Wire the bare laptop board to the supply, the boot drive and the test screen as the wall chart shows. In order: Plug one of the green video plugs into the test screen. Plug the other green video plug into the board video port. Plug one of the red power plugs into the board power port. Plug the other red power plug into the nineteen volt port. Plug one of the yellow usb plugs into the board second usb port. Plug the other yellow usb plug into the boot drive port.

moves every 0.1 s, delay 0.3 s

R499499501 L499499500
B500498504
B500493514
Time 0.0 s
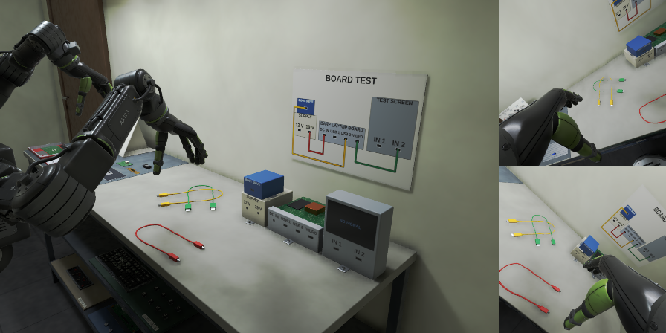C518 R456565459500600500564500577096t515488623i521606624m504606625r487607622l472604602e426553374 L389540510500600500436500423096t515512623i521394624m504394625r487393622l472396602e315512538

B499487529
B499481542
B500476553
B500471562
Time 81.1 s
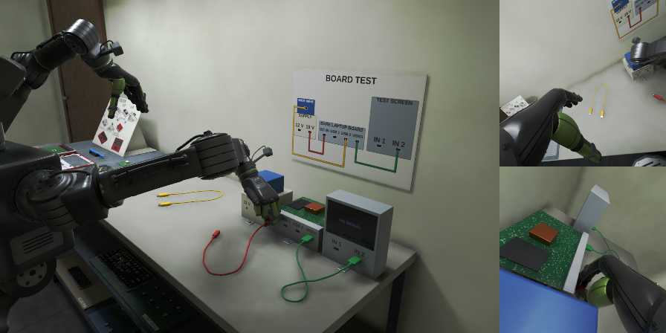C518 R515617484511599505558498419005t514537624i525556625m508558625r490540561l480538555e481552430 L415540500500600500447500415096t515512623i521394624m504394625r487393622l472396602e338512518

Rt500496499i500505499m501505499
Rt500494499i499509499m499507499r500500502l500500501
Rt501495500i499506500m499504500l500501503
Rt501498501r500500502l500500503
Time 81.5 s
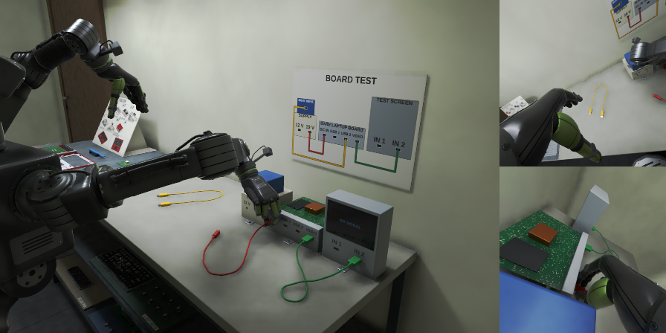C518 R515617484511599506558498419011t514533624i525558625m508560625r490540561l479538555e481552430 L415540500500600500447500415096t515512623i521394624m504394625r487393622l472396602e338512518

Ri499500501m499499501r500500502
Rm499499500r500500502l500500501
R498498499r500500502l500501501
R496490497
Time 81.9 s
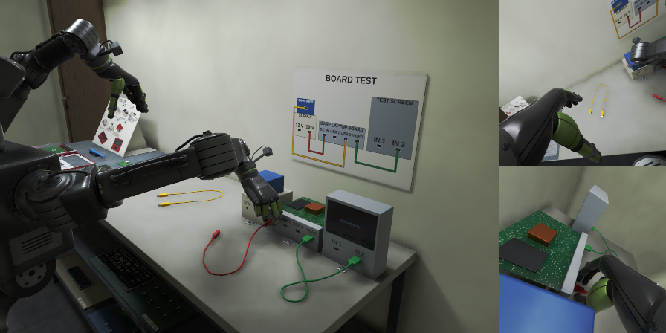C518 R515617484511599506558498419022t515528624i525565625m507565625r490540563l479538557e481552430 L415540499500600500447500415096t515512623i521394624m504394625r487393622l472396602e338512518

R493481494l500501501
R487475489
R483475486l500500501
R484479486
R487485489
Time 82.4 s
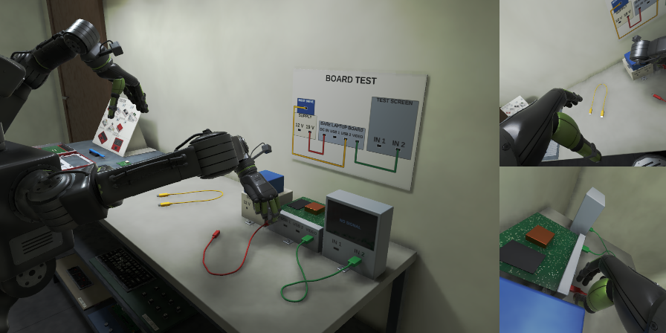C518 R514613482511599506558498419020t515529625i524564626m506564625r490540565l479539559e481551428 L415540500500600500447500415096t515512623i521394624m504394625r487393622l472396602e338512518

R493491494
hold
hold
hold
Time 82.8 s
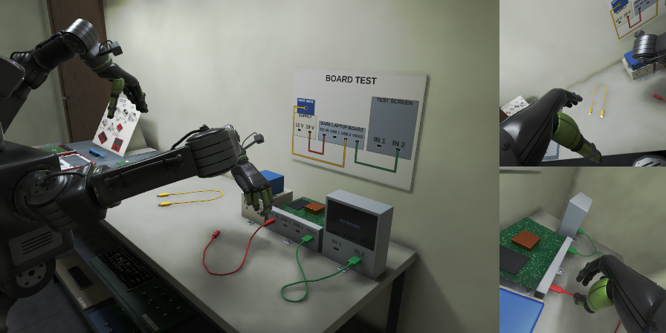C518 R508605477511599506558498419020t515529625i524564626m506564625r490540566l479539560e481547421 L415540499500600500447500415096t515512623i521394624m504394625r487393622l472396602e338512518

B500501499
B501506490
B504516474
B507527457
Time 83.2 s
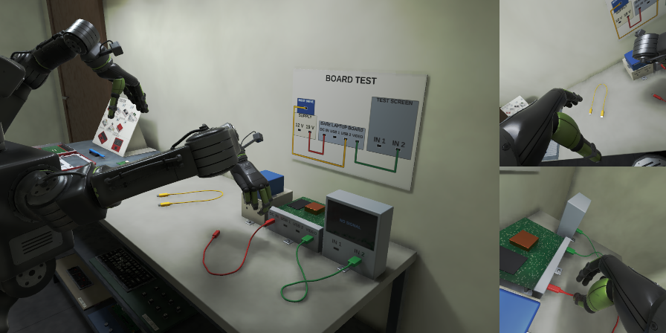C518 R508604477511599506558498419020t515529625i524564626m506564625r490540566l479539560e481547421 L415540500500600500447500415096t515512623i521394624m504394625r487393622l472396602e338512518

B510536444
B511539439
B511538441
B509533449
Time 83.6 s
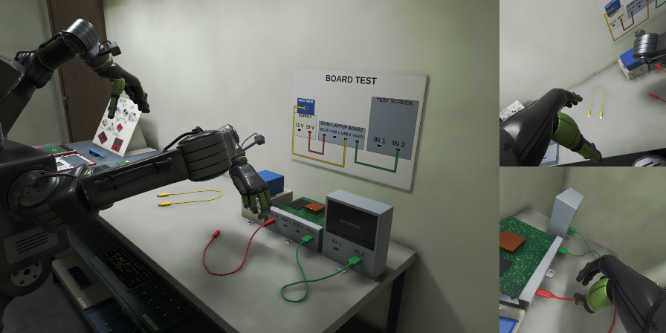C518 R506605469511599505552499415020t515529625i524564626m506564625r490540566l479539560e475547417 L416540499499600500441500419096t515512623i521394624m504394625r487393622l472396602e339512524

B506524461
B503512479
hold
hold
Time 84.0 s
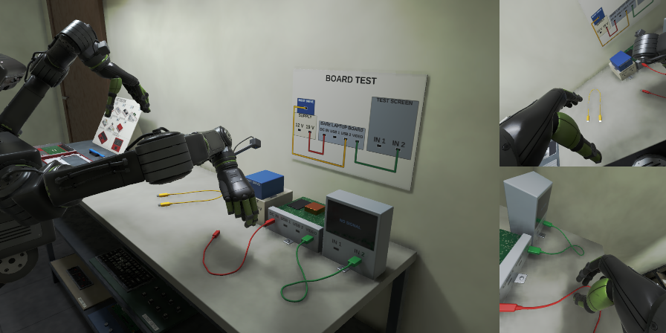C518 R498604457512599503537498407020t515529625i524564626m506564625r490540566l479539560e459547408 L414540502500600500428500431096t515512623i521394624m504394625r487393622l472396602e345512538

hold
hold
hold
R494499505500496500500t500498500i500502500m500503500 L497499501
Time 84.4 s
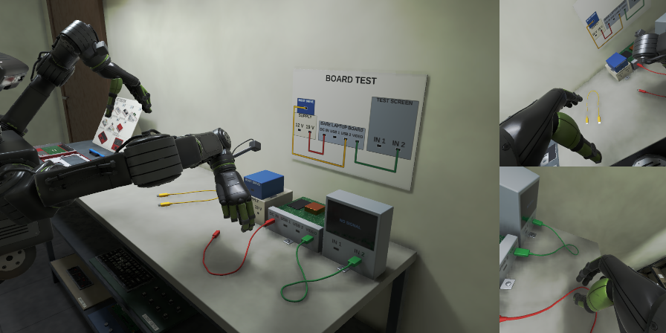C518 R497604453512599502533498406020t515529625i524564626m506564625r490540566l479539560e456547406 L415540500500600500425500434096t515512623i521394624m504394625r487393622l472396602e347512540

R491502508500492500500
R488503512500489500500m500502500
R485504516500486500500 L499499500
R482505520500483500500
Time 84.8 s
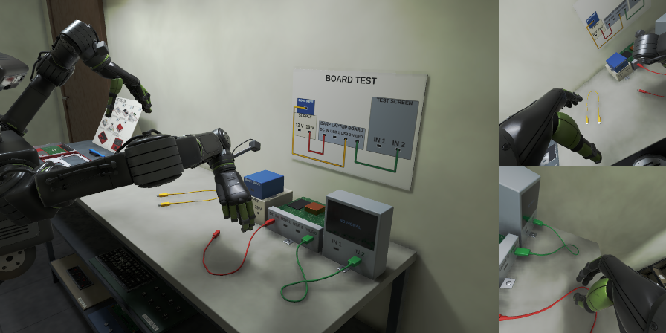C518 R497605454512599503535498406021t515529625i524565626m506565625r490540566l479539560e456547406 L414540501500600500425500434096t515512623i521394624m504394625r487393622l472396602e346512540

R481505521500482500500
R481505522501482500500
R481506521501482500500
R481506520500482501500
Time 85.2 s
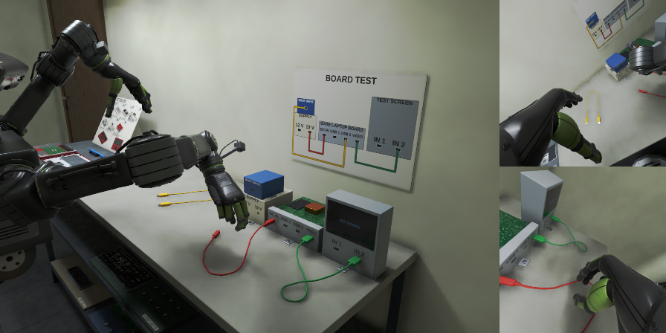C518 R491607460511599505554498416024t515527625i524566626m506567625r490540566l479539560e456547407 L415540500500600500425500434096t515512623i521394624m504394625r487393622l472396602e346512540

R481506521500482501500
R481506522500482500500
R481505521501482500500e500497506 L498499500
R482504519501483501500
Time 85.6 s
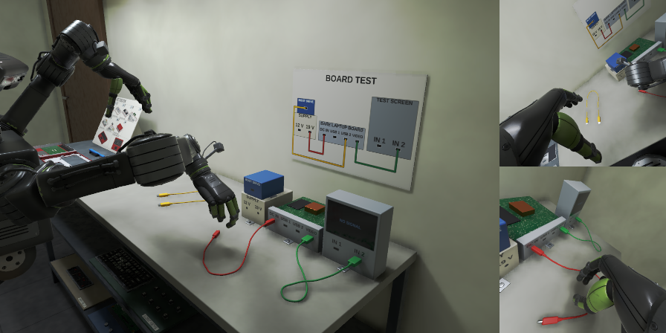C518 R483610470509599508574499433024t515527625i524566626m506567625r490540566l479539560e457547409 L415540501500600500425500434096t515512623i521394624m504394625r487393622l472396602e347512540

R484504517500485500500
R487503513500488500500
R491501509500492500500
R495500505500496500500
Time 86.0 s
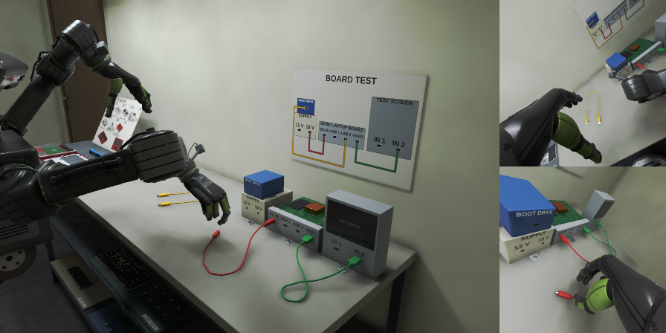C518 R476613479506599511590500455024t515527625i524566626m506567625r490540566l479539560e457547412 L415540501500600500425500434096t515512623i521394624m504394625r487393622l472396602e347512540

hold
R499499500
hold
hold
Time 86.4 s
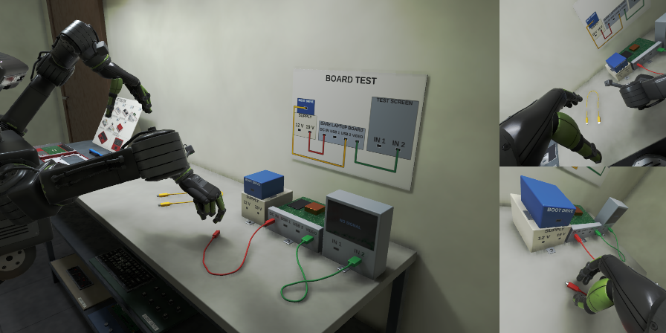C518 R472614483505599511595499468024t515527625i524566626m506567625r490540566l479539560e457547414 L415540501500600500425500434096t515512623i521394624m504394625r487393622l472396602e347512540

hold
R501503499
R504508498500499501500
R506513497499499501500
R507516497
R504517498499500500500
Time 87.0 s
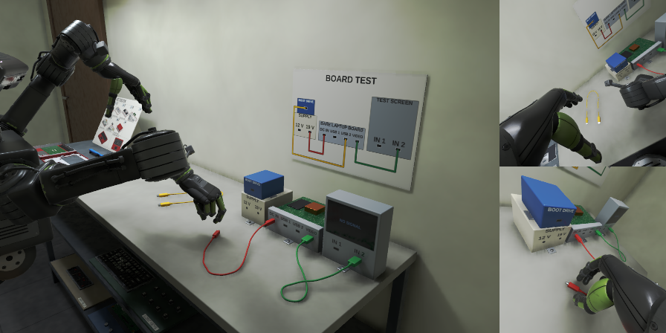C518 R472615483504599511595499468024t515527625i524566626m506567625r490540566l479539560e457547414 L415540500500600500425500434096t515512623i521394624m504394625r487393622l472396602e347512540

R502515499499499500500
R500511500
R499507500500500500500
R498503500
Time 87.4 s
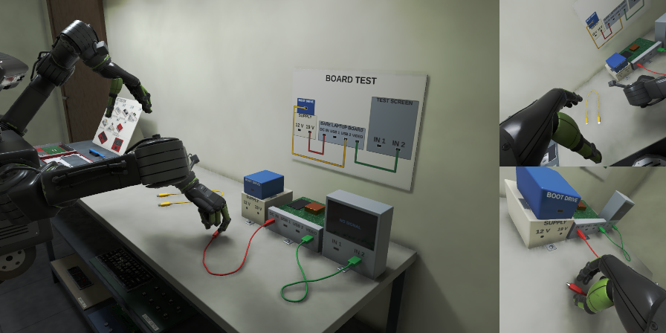C518 R475622482503599510595500468024t515527625i524566626m506567625r490540566l479539560e458551413 L415540500500600500425500434096t515512623i521394624m504394625r487393622l472396602e347512540

hold
hold
hold
hold
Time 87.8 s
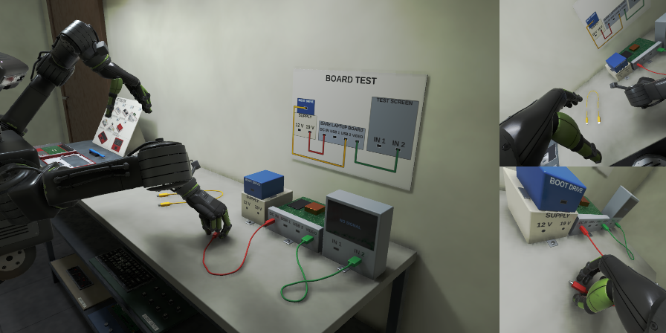C518 R476626482503600509595500469024t515527625i524566626m506567625r490540566l479539560e459552414 L415540501500600500425500434096t515512623i521394624m504394625r487393622l472396602e347512540

R499500500
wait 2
Rt500506500i500493500m500496501
R499499499500500499500
Rt500506500i500493500m500496501
R498500499499500499500t500505500i500493500m500495500
Rt500505500i500493500m500494500
Rt500501500i500496500m500494500
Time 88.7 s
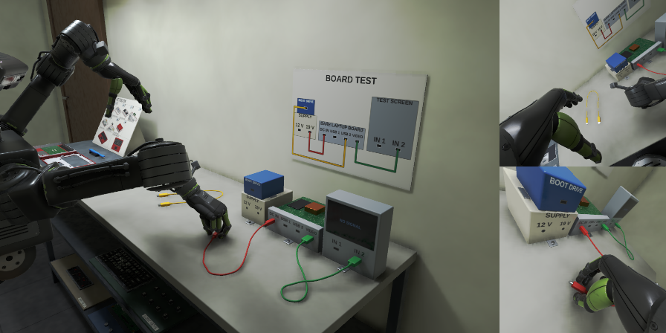C518 R476626482503600509595500469017t515531625i524561626m506564625r490540566l479539560e459552414 L415540500500600500425500434096t515512623i521394624m504394625r487393622l472396602e347512540

R499500500i499499499m500494500
Rt502519493i497488495m499493496r500500499l500500499
Rt505537483i496481492m499487492r500500497l501500497
Rt507547472i494475488m498481488
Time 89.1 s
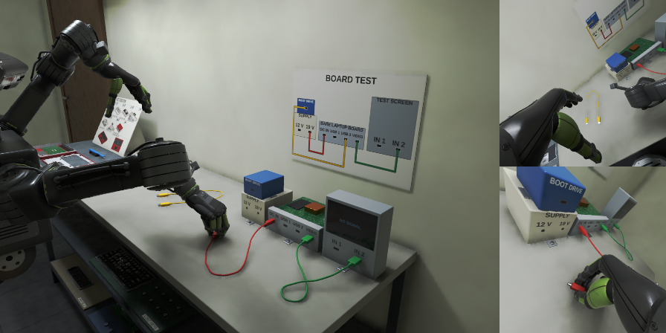C518 R476626481504600508595498469009t515534625i525557627m506559626r490540566l479539560e459552415 L415540500500600500425500434096t515512623i521394624m504394625r487393622l472396602e347512540

Rr500500497l501501497
Rm497480488r500500497l501501497
Rt509545473l501499498
hold
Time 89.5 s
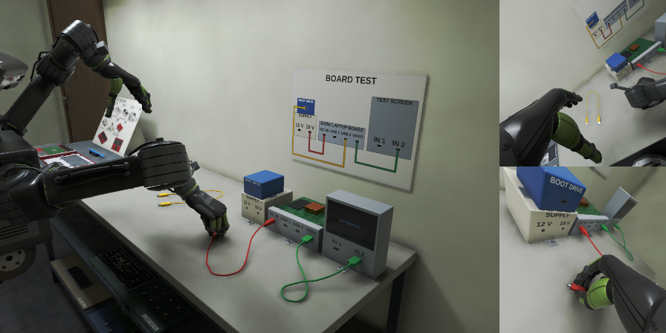C518 R476626481504600508595499469005t514535624i527553626m507558625r490540563l479539557e459552415 L415540501500600500425500434096t515512623i521394624m504394625r487393622l472396602e347512540

Rm496479488
hold
hold
hold
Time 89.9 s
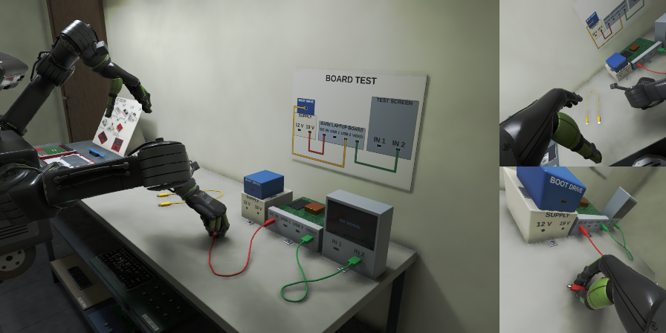C518 R476626481504600508595499469005t513536624i525554626m509558625r491540560l480538555e459552415 L415540501500600500425500434096t515512623i521394624m504394625r487393622l472396602e347512540

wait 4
Rt505525490i496488495m499489495
Rt499500500i500499500m500499500
Rt500498500i500502500m500502500
Rt500497500i500504500m500504500
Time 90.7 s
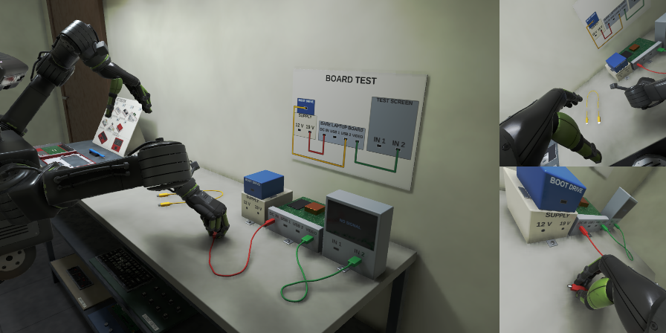C518 R476626481504600508595499469005t512536624i525554626m507558625r491540560l480538555e459552415 L415540501500600500425500434096t515512623i521394624m504394625r487393622l472396602e347512540

Rt501492499i501514500m500511500r500500501l500500501
Rt502491500i499514499m499512500r500500503l500500503
Rt503491500i499509499m499512500r499501504
Ri499502499m499508500l500500503
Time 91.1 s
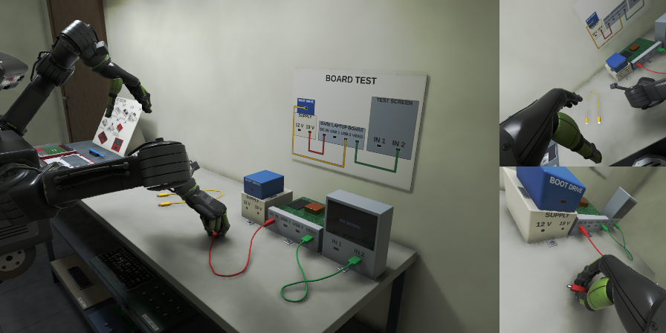C518 R476626481504600508595499469010t512533624i525556626m507560625r491540560l480538555e459552414 L415540500500600500425500434096t515512623i521394624m504394625r487393622l472396602e347512540

Rt502497500i499499500r500500502l500501502
Rt501501500m500498500r500500502l500501502
Rt500502500
Rt500503500i500499500
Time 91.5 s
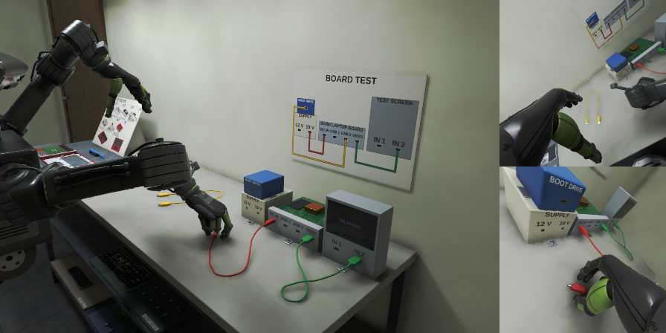C518 R476626481504600508595499469031t515524624i524568625m506573625r490540564l479538558e459552414 L415540500500600500425500434096t515512623i521394624m504394625r487393622l472396602e347512540

Rm500496500
hold
Rm500496500
R499499500500497499500t500498500i500496500m500496500
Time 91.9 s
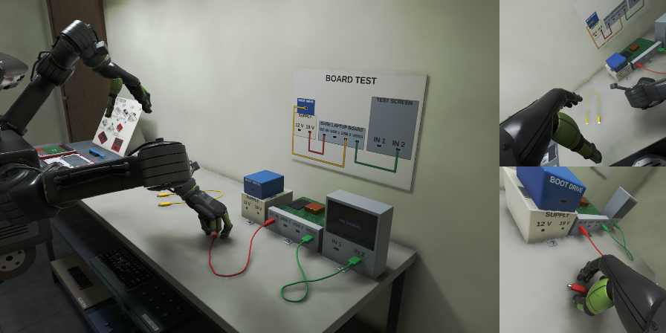C518 R476626481504600508595499469029t515525624i523567625m506571625r490540566l479539560e459552415 L415540500500600500425500434096t515512623i521394624m504394625r487393622l472396602e347512540

R498499500500492499500
R498499500500488500500i500496500m500496500
R498499500500486500500i500495500m500496501
R498499500500489500500
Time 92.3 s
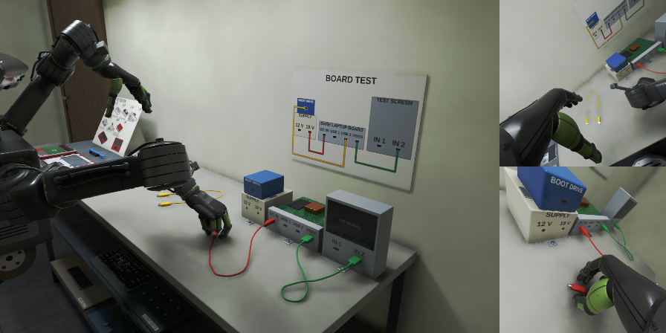C518 R476626481504600508596498471025t515526624i524566625m506567625r490540566l479539560e459553414 L415540501500600500425500434096t515512623i521394624m504394625r487393622l472396602e347512540

Ri500495500m500496500
Ri500495500m500495500
Ri500495500
Ri500495500m500496500
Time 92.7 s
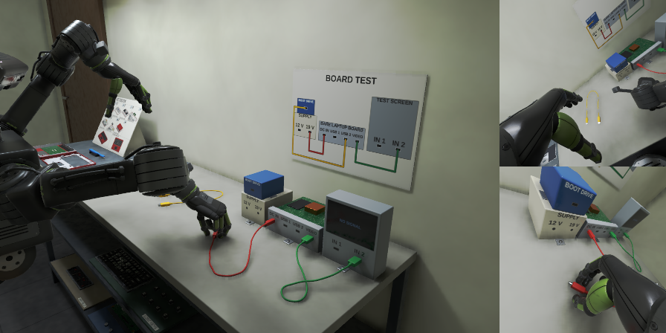C518 R476626481503600509599498488022t515524624i524560625m506562625r490540566l479539560e458553409 L415540500500600500425500434096t515512623i521394624m504394625r487393622l472396602e347512540

Ri500495500m500496500
Ri500496500m500496501
Rm500496501
Rm500496501
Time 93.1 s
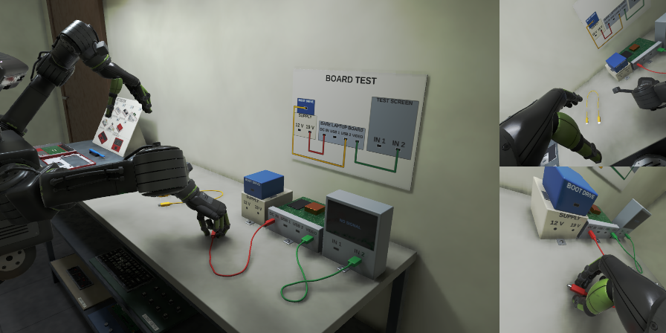C518 R476626481503600509599498489016t515524624i524554626m506557625r490540566l479539560e458553409 L415540501500600500425500434096t515512623i521394624m504394625r487393622l472396602e347512540

Rt501515497i498493497m500495497r500500499l500500499
Rt503532489i496486493m499488492r500500497l500500497
Rt505544479i493478488m498482487
Rt506543478m499481487r500500497
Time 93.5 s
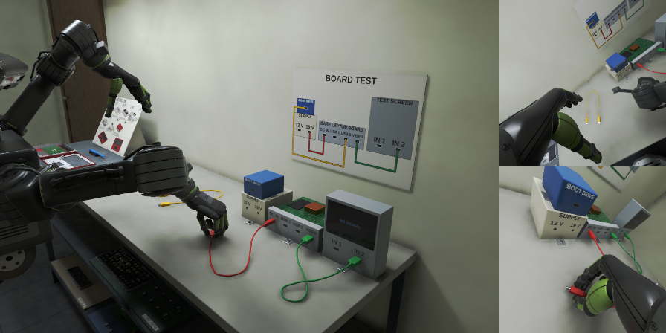C518 R476626481503600509599498489012t515524624i524551626m506552625r490540566l479539560e458553409 L415540500500600500425500434096t515512623i521394624m504394625r487393622l472396602e347512540

Rt506543478i492478488r500500497l501501497
Ri492477488
Rr500500497
Ri493478489l501498499
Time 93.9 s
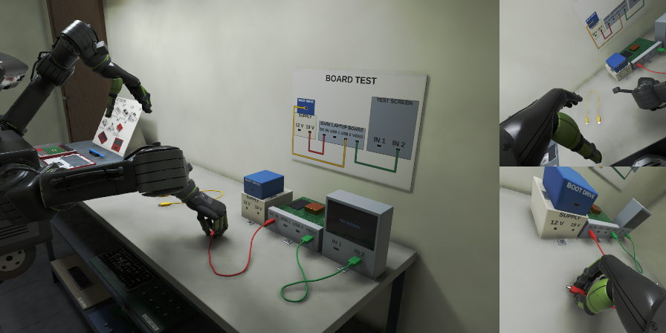C518 R475626481503600509599498489005t515529623i524549625m506551624r490540563l479539557e458553409 L415540501500600500425500434096t515512623i521394624m504394625r487393622l472396602e347512540

hold
Rm498481488
hold
hold
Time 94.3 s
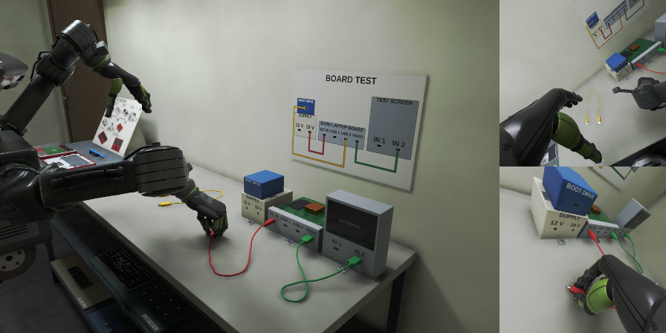C518 R475626481503600509599498489005t515529623i524549625m506551624r490540560l479540554e458553409 L415540501500600500425500434096t515512623i521394624m504394625r487393622l472396602e347512540

hold
hold
hold
hold
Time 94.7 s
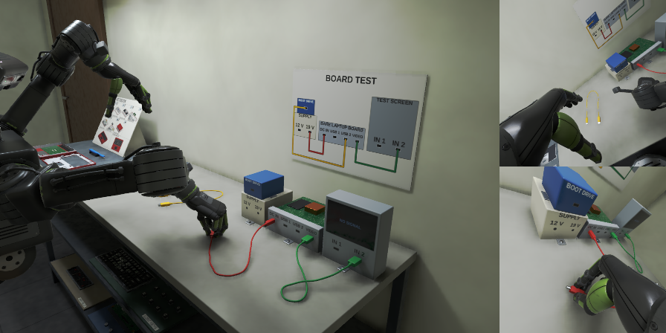C518 R476626481503600509599498488005t515529623i523548625m506550624r490540559l479538554e458553409 L415540500500600500425500434096t515512623i521394624m504394625r487393622l472396602e347512540

hold
R500489499
R500479498500501500500e496489496
R500478498500507500500
R500481498500513499500
R501484497501517499500
R503486496501518500500
